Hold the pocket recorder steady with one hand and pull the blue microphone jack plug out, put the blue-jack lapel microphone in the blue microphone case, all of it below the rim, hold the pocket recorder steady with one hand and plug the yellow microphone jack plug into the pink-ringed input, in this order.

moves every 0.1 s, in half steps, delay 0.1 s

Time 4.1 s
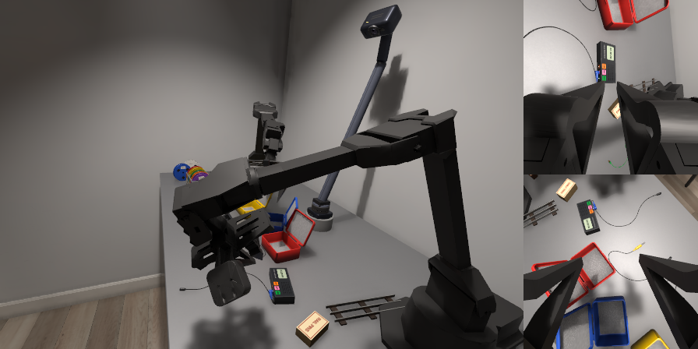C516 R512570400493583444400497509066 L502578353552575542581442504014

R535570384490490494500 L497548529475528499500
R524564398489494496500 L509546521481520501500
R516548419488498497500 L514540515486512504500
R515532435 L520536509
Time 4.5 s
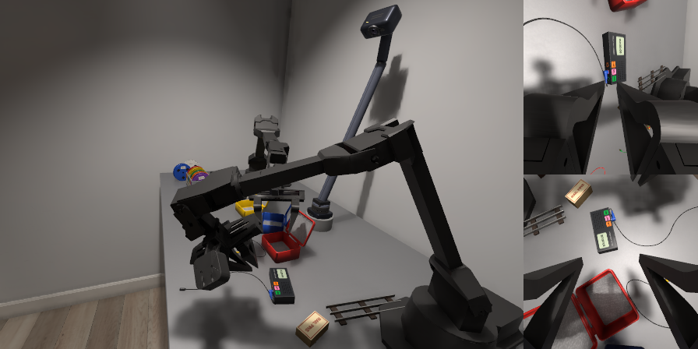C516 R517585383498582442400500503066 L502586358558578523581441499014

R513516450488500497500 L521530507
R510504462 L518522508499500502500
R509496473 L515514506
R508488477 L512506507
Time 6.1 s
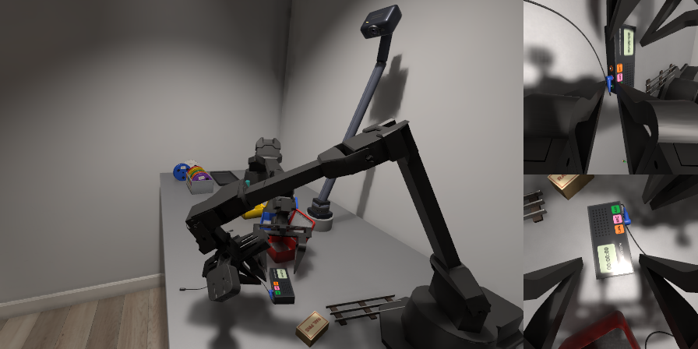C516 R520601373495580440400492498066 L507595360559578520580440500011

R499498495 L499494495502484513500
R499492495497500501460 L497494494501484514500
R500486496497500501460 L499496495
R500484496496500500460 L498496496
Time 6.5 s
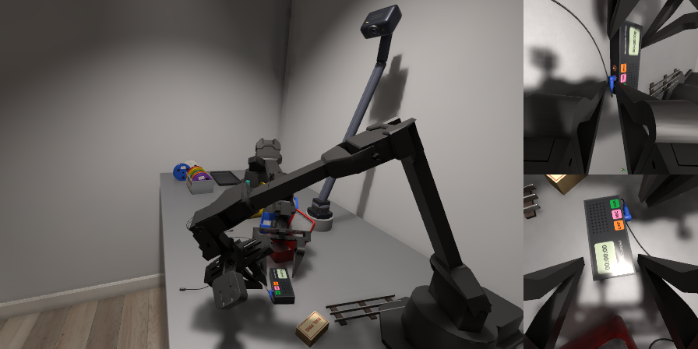C516 R519603373494580440400491499054 L508597359555580525582442505011

R501478494496500500460 L499498497502498508503
R501480494496500500460 L500500496501498505500
R502498501500500500490 L498496496501498505496
R500518507504500500490 L497492498
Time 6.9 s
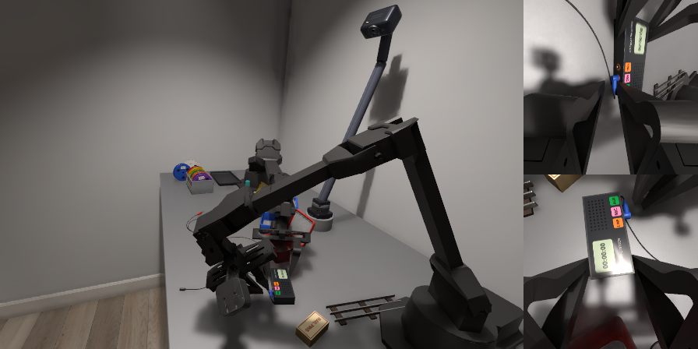C516 R519604373494580440400491498044 L509599358554580525582443506014

R499540513507500500490
R499558518511500502500
R500562521
hold
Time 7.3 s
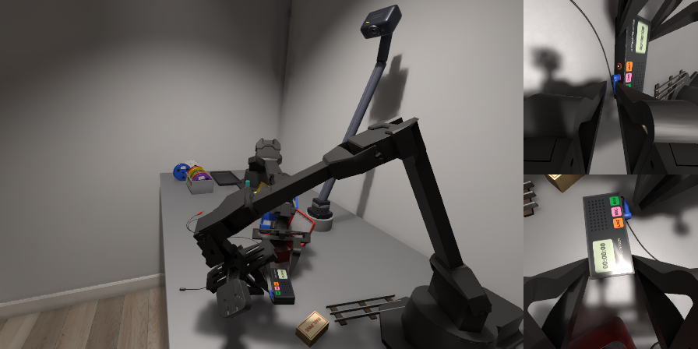C516 R519604372494579440400491498044 L509600358554580525582443506010

hold
L499484497500494504500
L503480495499490506500
L506482494499486506500
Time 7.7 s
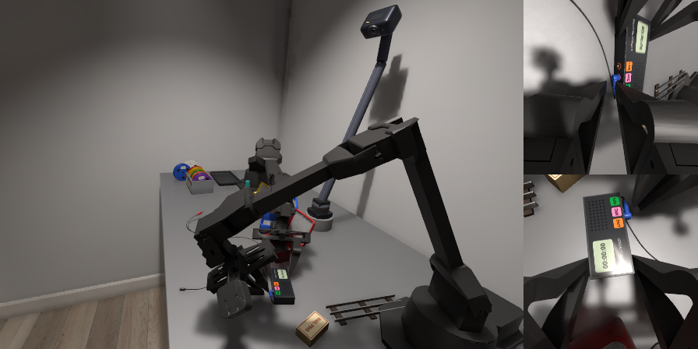C516 R519604372494579439400491498044 L510600358554580526582443508010

L506484494500488507500
L508496498501492505500
L507504500501498503500
L503504502501500503500
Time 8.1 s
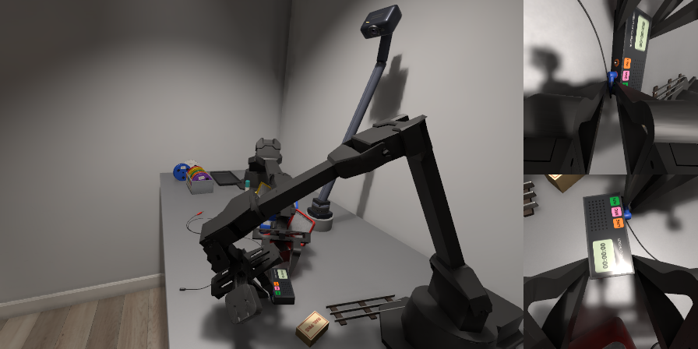C516 R519604373494579439400491498044 L512601357553580528581443512010

L501502503
hold
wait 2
L501500505
hold
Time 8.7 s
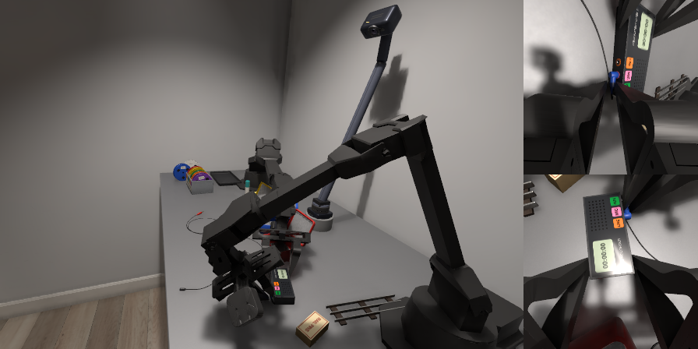C516 R519604373494579439400491498044 L512602357552581528582443512010

L500502507
L500502507
L500502507500500500490
hold
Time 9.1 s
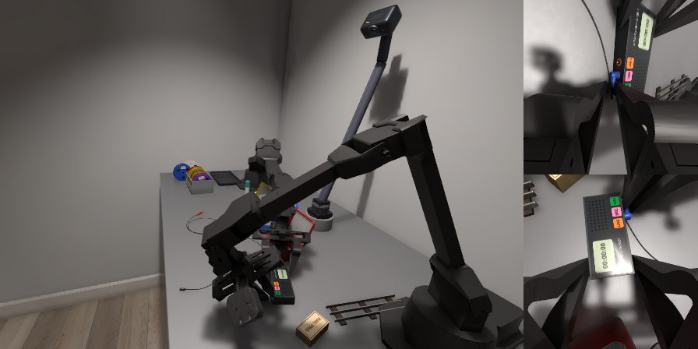C516 R519604373494579439400491498044 L512602357552581528582443512010

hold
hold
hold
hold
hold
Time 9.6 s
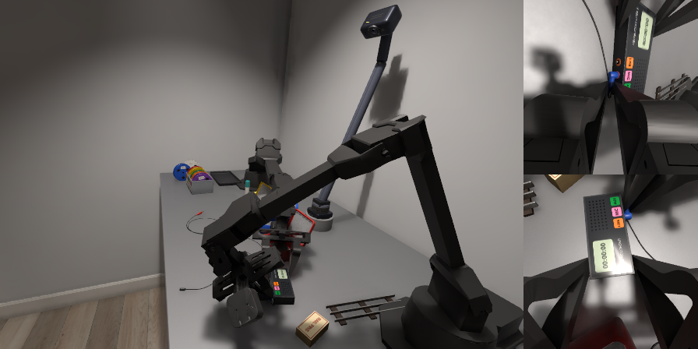C516 R519604373494579439400491498044 L512602357552581528582443510006

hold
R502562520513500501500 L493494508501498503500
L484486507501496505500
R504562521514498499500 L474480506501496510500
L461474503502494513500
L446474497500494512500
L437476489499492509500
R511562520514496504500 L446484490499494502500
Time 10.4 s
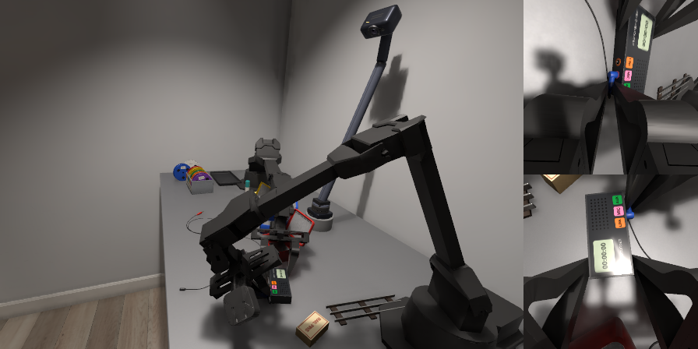C516 R518604372494580440400492499044 L508600357549582529584446511007

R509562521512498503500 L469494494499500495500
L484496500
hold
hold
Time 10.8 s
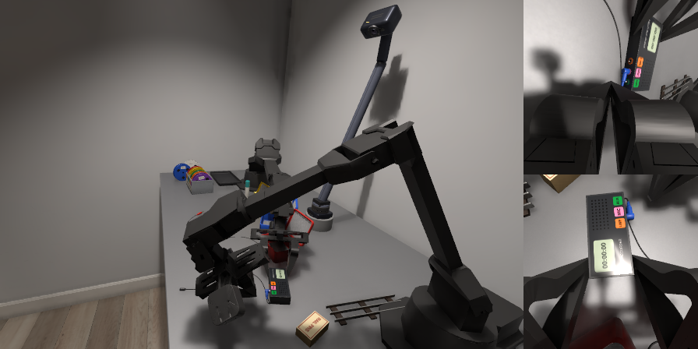C516 R518604372494580440400492499044 L503600356551581529582444512000

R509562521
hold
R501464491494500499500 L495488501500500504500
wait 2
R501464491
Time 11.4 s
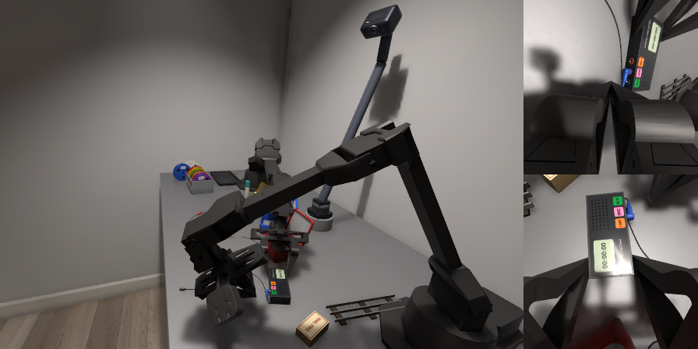C516 R518604372494580440400491499044 L503600356551581528582444512000

hold
R501470494 L498484503501502503510
R502484501498500499500 L508478507501506503500
R501498505500500500500 L515472511502512501500
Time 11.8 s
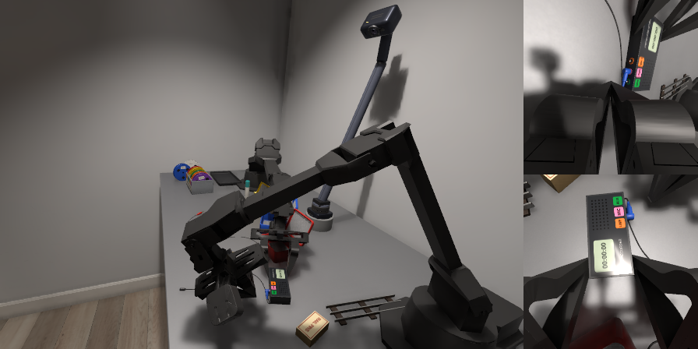C516 R518604373494580440400491499044 L504600356551581528582444512007

R500514512504500500500 L520470514501514503500
R501532514507500500500 L515468513500514504500
R501550519509500501500 L510474510
R500558521512500500500 L507480508500506507500
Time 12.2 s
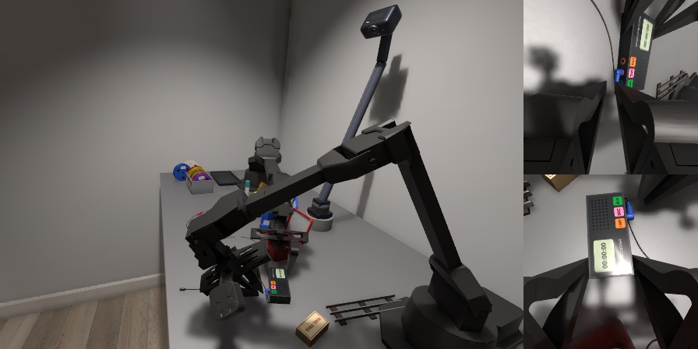C516 R518604373494580440400491498044 L507599357555580525582442507010

R500560521 L507484504
R501560519 L505484503
L502484504
L498484503
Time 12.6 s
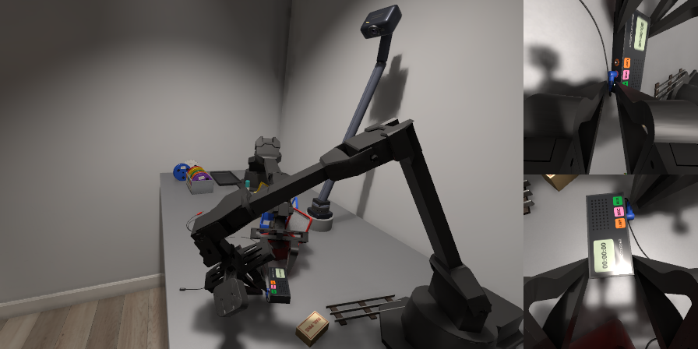C516 R518604373494580440400491498044 L509600358555580524582442505010

hold
hold
hold
L498484508502498508500
L500488512502496508500
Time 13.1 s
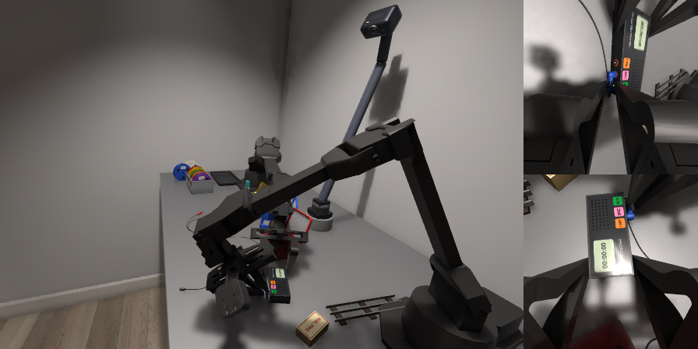C516 R518604373494580440400491498044 L509600358555580524582443505010

L503496511
L505504507501498505500
L506506506501500503500
L504504505
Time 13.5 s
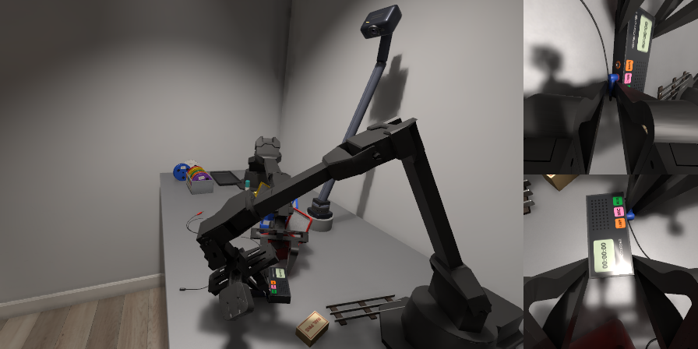C516 R518604373494580440400491498044 L510602358553581525583444507010

hold
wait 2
L506498506500502500490
L508498507
hold
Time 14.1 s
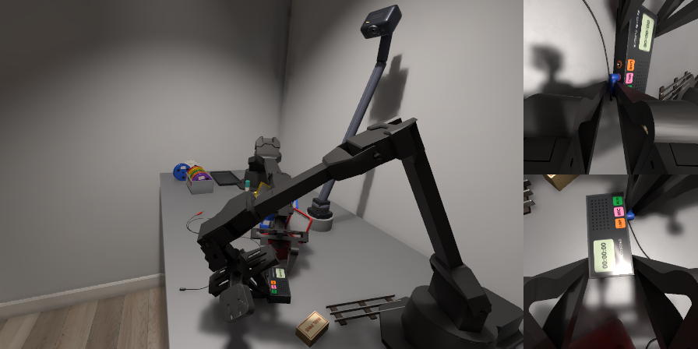C516 R518604373494580440400491498044 L510602358553581526583444506007

L506498506500500500500
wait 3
R510560519 L493492500498496503500
R519558520512498500500 L481486496498494508500
R521558519 L471484495498492511500
R521560519512496500500 L461480491499492513500
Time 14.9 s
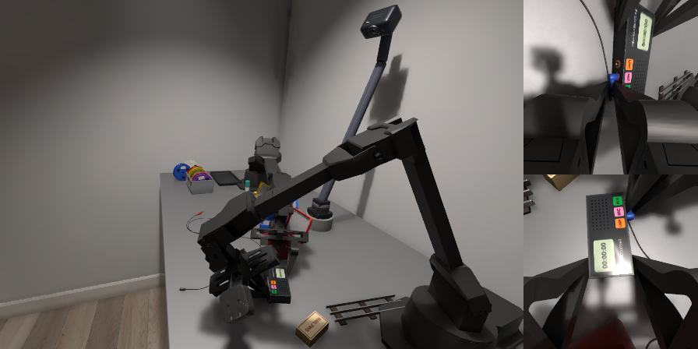C516 R518604373494580440400491498044 L510602358553581526583444505006

L455480490497490512500
L452480486
R530560520 L450484483498490508500
R536560521 L449484480497490505500
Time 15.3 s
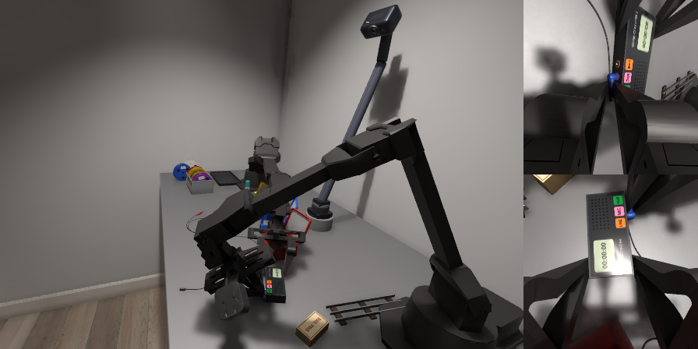C516 R515604373493580440400493502044 L507602358551582525584446506006

R535560520511490504500 L453488482497492501500
R535560520513492505500 L461490484497492498500
R539560520 L469492487
hold
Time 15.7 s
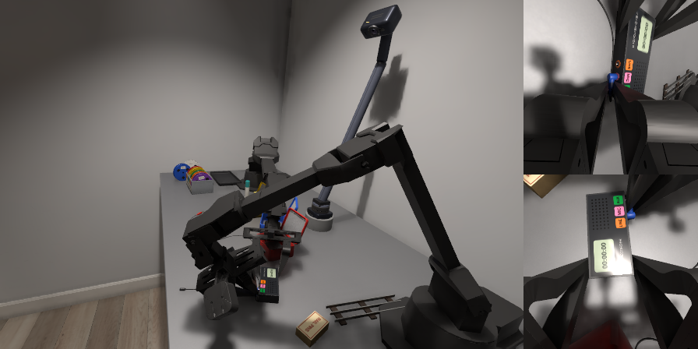C516 R513604373492580440400493504044 L504602358554580525582443505006

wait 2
R549574531517488503500
R552590537521486503500
R556604546526486503500
R560614553528486504500
R560618555
R560618555529486505500
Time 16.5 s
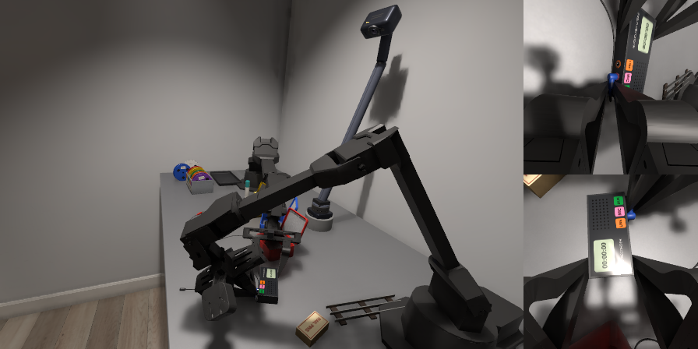C516 R513604373492579440400492504044 L503602358554580525582443505006

hold
hold
R562612549529486503500 L472488484498490508500
R563608548526486503500 L468486484497490510500
L465484485498488511500
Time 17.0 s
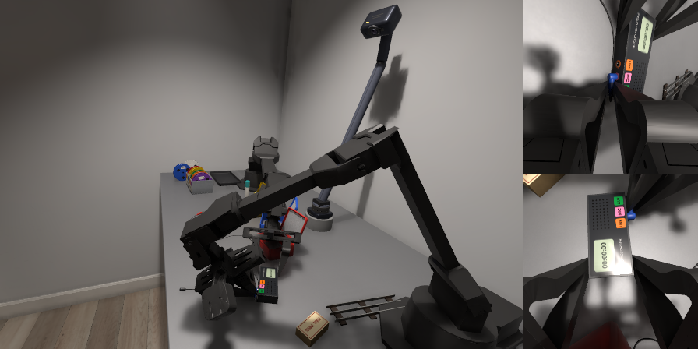C516 R513604373491579440400492504044 L503602358554580525582443505006

L462482483497488512500
R564608546 L457482482499488513500
L457482482498488515500
L460482482499488513500
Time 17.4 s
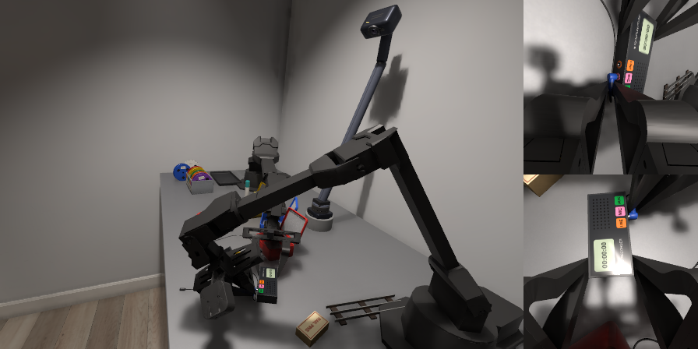C516 R512604373491580440400492504043 L501602359553581525583444506005

hold
hold
hold
hold
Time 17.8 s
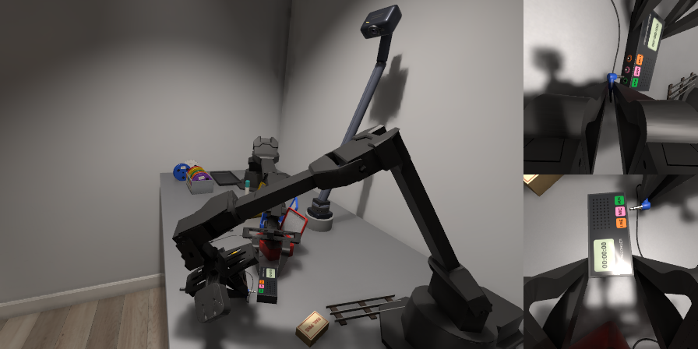C516 R512604373491580440400492503043 L499601356549583527584447510005

R550568533518490501500 L475466507501500514500
R536528521509494501500 L461440512500500523500
R519490506502496501500 L442406520499498534500
R504456493494500499523 L428372528497494545500
R500448488 L417348533498490552500
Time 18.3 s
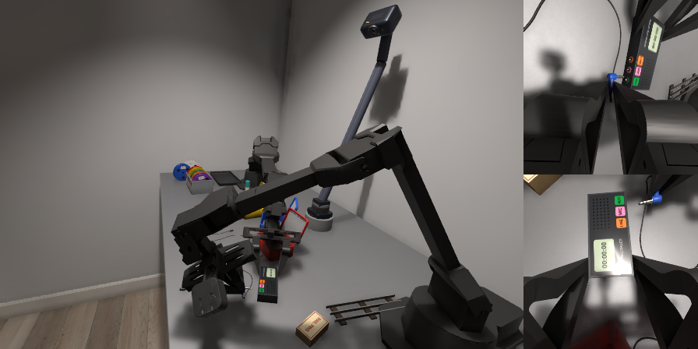C516 R513604373491580440400492503044 L494596357543586527588453510005

L409336533499486555500
L409328533500480556500
R495452488491500499500 L414322529501478554500
R495434488 L421314526509474553500
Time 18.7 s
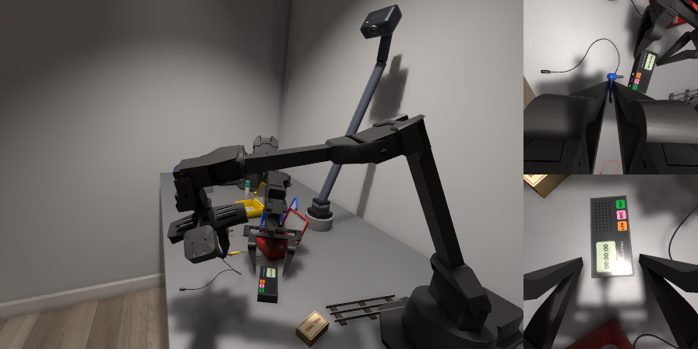C516 R513602373492580441400492503066 L481575362519594528595475519005

R491406488 L427306523515470550500
R486358488491502499500 L439302518521468547500
R480320491489504498500 L451300513526468543500
R474316513487510499500 L468314512526474538500
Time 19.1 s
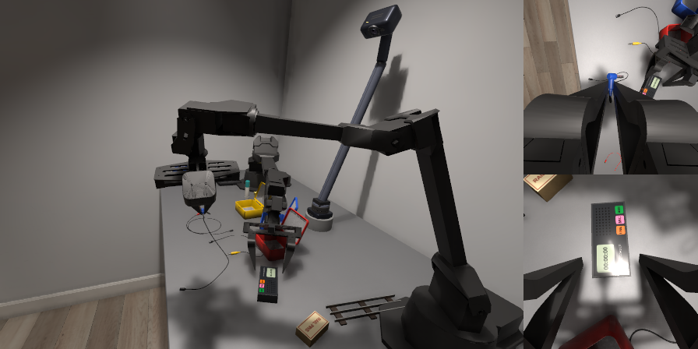C516 R512597373491581442400491503066 L470551366493593535594494534005

R469332538484512500500 L481330512527480534500
R466354559484516500500 L494346518525486533500
R461384588483518502500 L517354542526492527500
R452402620482522503500 L544358572529500521500
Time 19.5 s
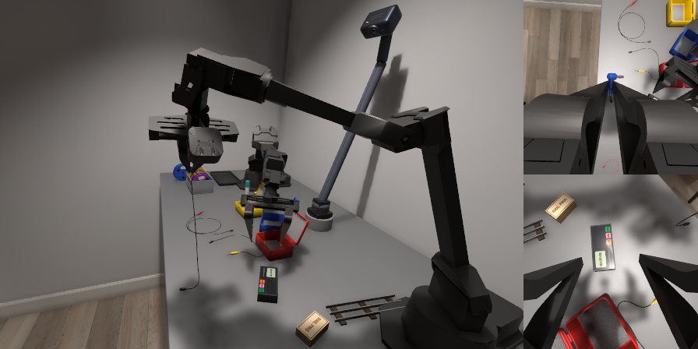C516 R508580379487580441401492510066 L466531368476586545589501545005

R444412645480526502500 L575376603531512513500
R439420659479526504500 L598400626530524508500
R436428664479526504500 L615424633530532501500
R437434662479526504500 L620442632528534495500
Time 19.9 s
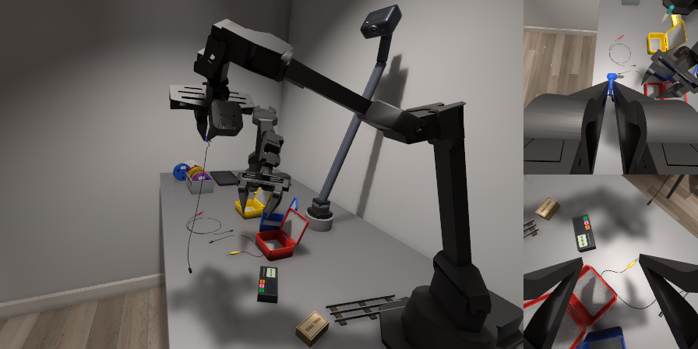C516 R500572402477576439404492526066 L475518383477577559592497539005

R434438663479526504500 L621448627526534494500
R432442662479524504500 L618450623526536494500
R432444662479522504500 L614452619526534494500
R434448658480520502500 L610456614525534493500
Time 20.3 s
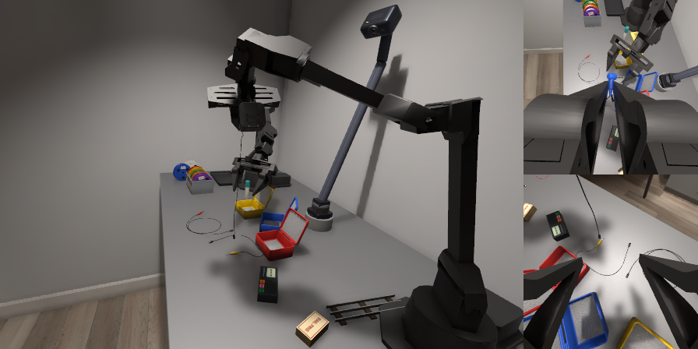C516 R490566429466570437409494542066 L492514404495570571597487520005

R440452652483518502500 L601456604525532493500
R445456648484516500500 L594458593523530492500
R450460635486512501500 L583460580522526494500
R453464618488510500500 L571468569518522492500
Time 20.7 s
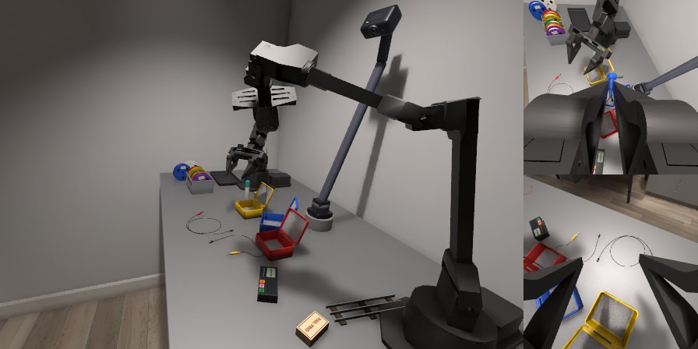C516 R481561453459565436414497552066 L507511420512561578598480501005

R463472596491508499500 L558474556514518496500
R472478576492506498500 L547480550510516499500
R484484548492504498500 L534482541508512502500
R492488526 L526480531507508504500
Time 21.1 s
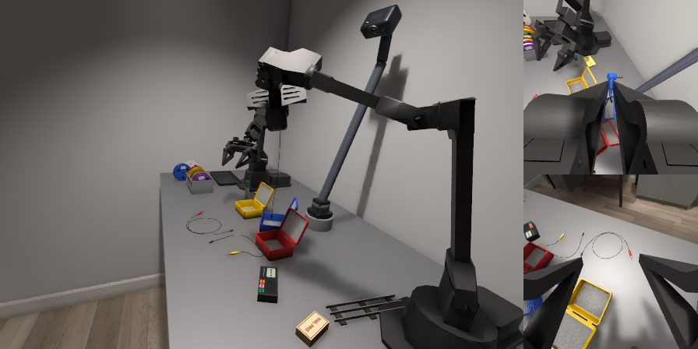C516 R475558469457563436417499555066 L516509429522556580597476490005

L516478521
L509480512
L506482506505502503500
hold
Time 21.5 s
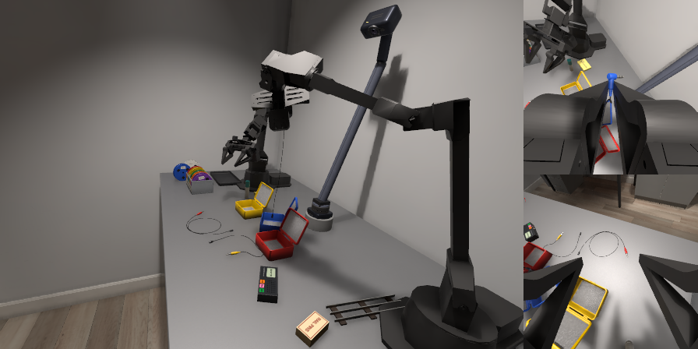C516 R474558471456563436417500556066 L518508432524556580596477487005

hold
L502484501
hold
hold
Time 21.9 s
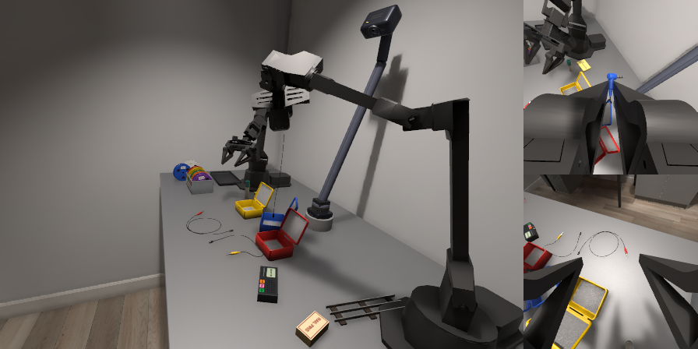C516 R474558471457563436417500556066 L519508433524555580596477486005

hold
hold
hold
hold
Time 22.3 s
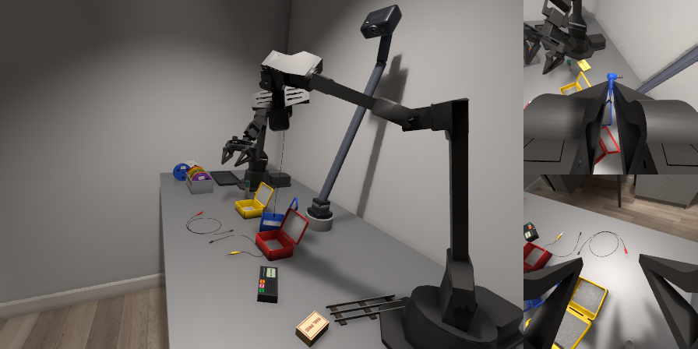C516 R474558471457563436417500556066 L518508433524555580596477486005

hold
hold
hold
hold
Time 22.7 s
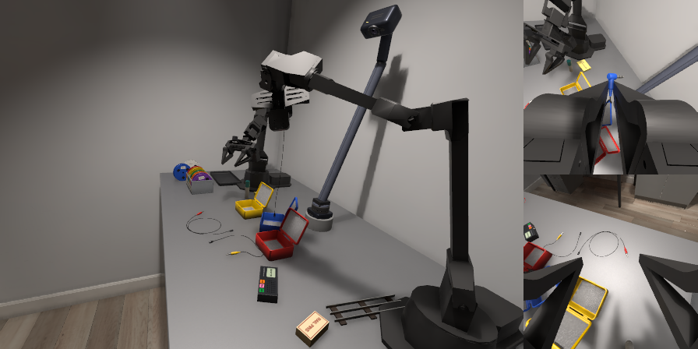C516 R474558471457563436417500556066 L518508433524555580596477486005

hold
hold
R498488499 L503486499
R495490501499502497500 L504502498502500504500
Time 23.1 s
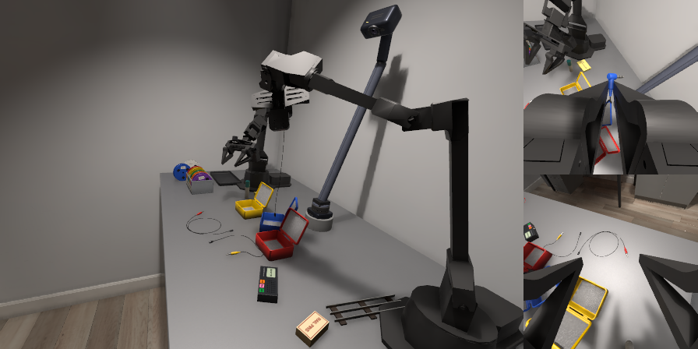C516 R474558471457563436417500556066 L518508433524555580596477486005

R490494506503504495500 L506520494
R485494505507506492500 L508548493
R484492504506506490500 L511558493
R485494503508506486500 L509558505
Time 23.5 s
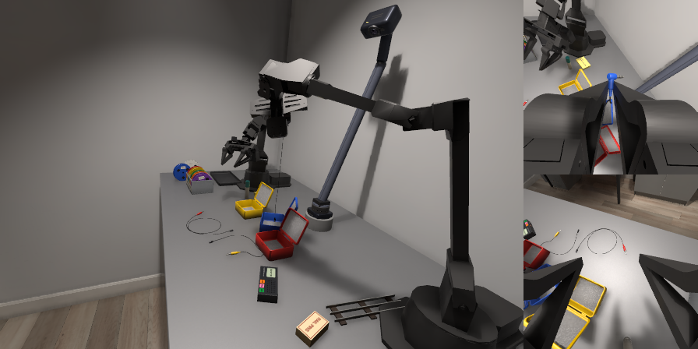C516 R473559472457566439418500557066 L518516433525556579596476486005

R487494502509504484500 L504554525
R490492501508504482500 L498542556
R494490499506502481500 L491536585
R498490496505500480500 L481536609
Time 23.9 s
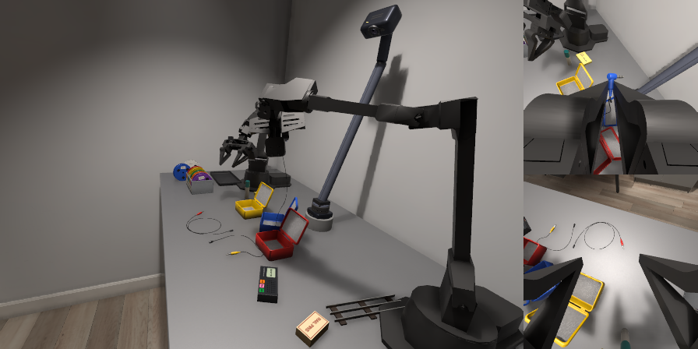C516 R471560474462574444418502558066 L518527437524556580597478487005

R500488493503498479500 L472526620
R503484490500496479500 L471516622505500503500
R504480489498496480500 L473510616
R506478485497496482500 L483500594
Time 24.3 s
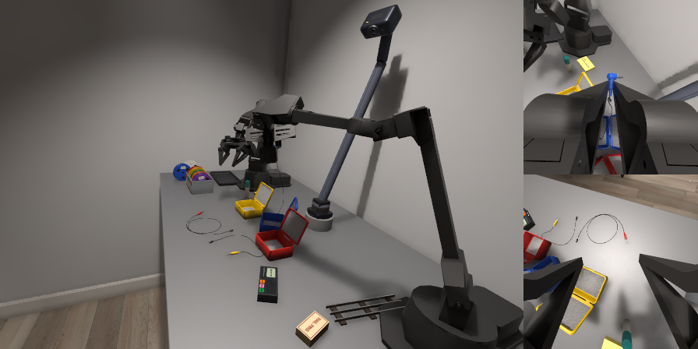C516 R471560474470579446418508556066 L514534453525556579596477486005

R505478484496496484500 L493490568
R503482488495498488500 L500482539
hold
R500486493
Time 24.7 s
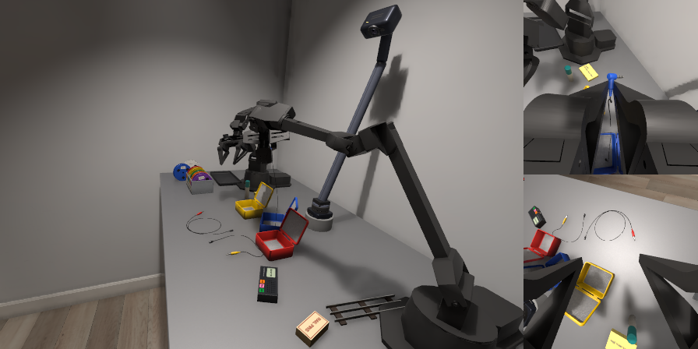C516 R473558472480581445417516554066 L513537466525555579596477486005

L498480503
hold
L500478500
L512470486
L524462470
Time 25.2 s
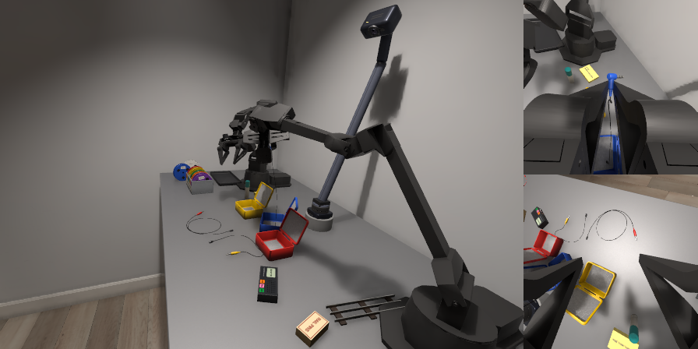C516 R473558472480581445418517554066 L512537466525555580596477486005

L542452443
L556436423
L558450416508498507500
L554472418506498506500
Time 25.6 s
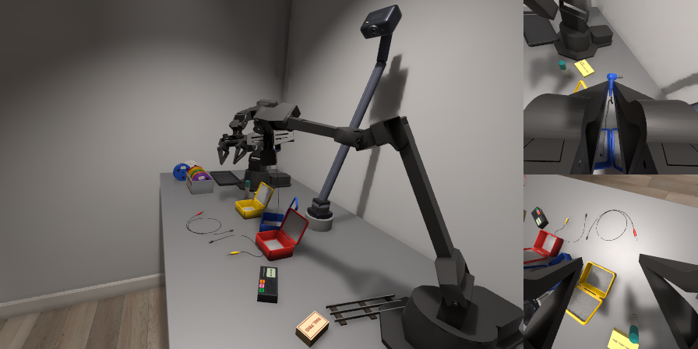C516 R473558472480581445418517554066 L518536459526556579596476486005

L547496426501498505500
L540510435499498506500
L528516447496498507500
L516518456492500509500
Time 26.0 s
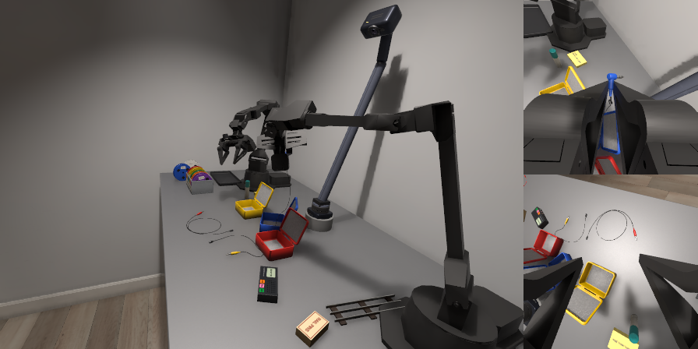C516 R473558472480581445418517554066 L525540448525558577596477486005

L501520459491500511500
L487518458491500511500
L472518456491500511500
L459518458491500511500
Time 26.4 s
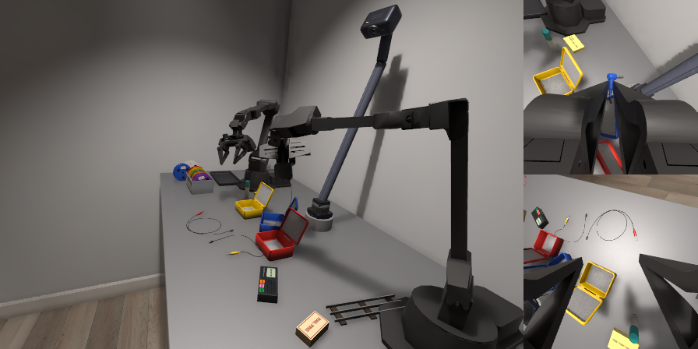C516 R473558472480581445418517554066 L525548442524565573597479487005

L449522468490502510500
L437528485489502507500
L430530513489502507500
L431526536489502507500
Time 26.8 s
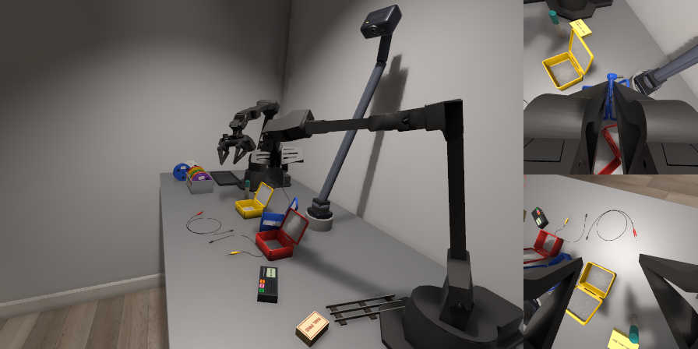C516 R473558472480581445418517554066 L517554437521570568598482488005

L450526559490502506500
L474526573490502506500
L508526578492504507500
L536524574491504508500
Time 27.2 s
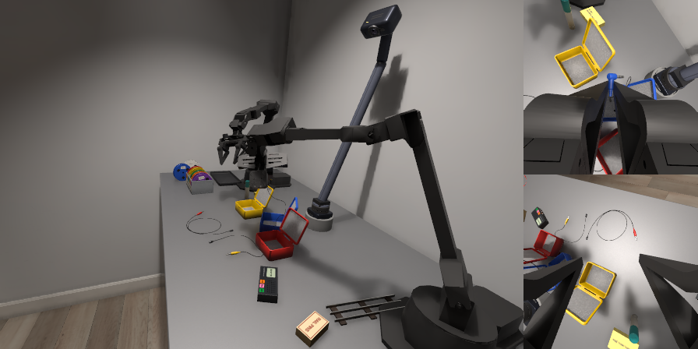C516 R473558472480581445418517554066 L509561445520576562598483490005

L556524551491502508500
L565526523491502508500
L562530489492500507500
L550516464492500509500
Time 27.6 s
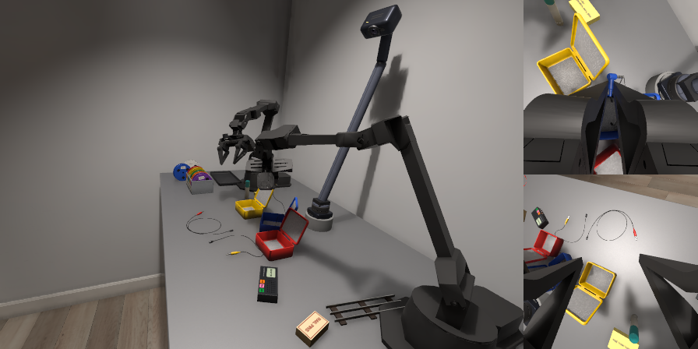C516 R473558472480581445418517554066 L518570452520581555598483489005

L525504452496500511500
L501504450494500510500
L475508456494500510500
L454510464492498509500
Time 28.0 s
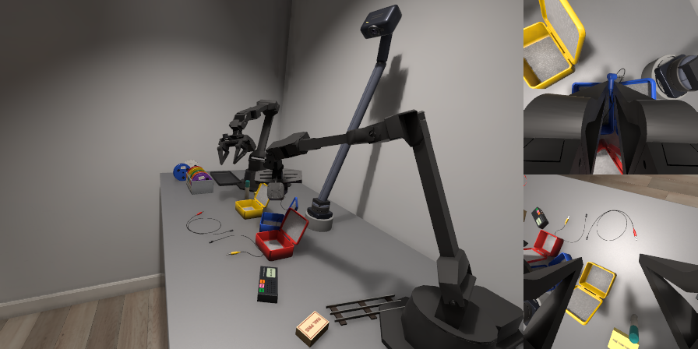C516 R473558472480581445418517554066 L523577445519585550598485489005

L444514482491500511500
L444524500491500508500
L456532516489502507500
L469530522489500507500
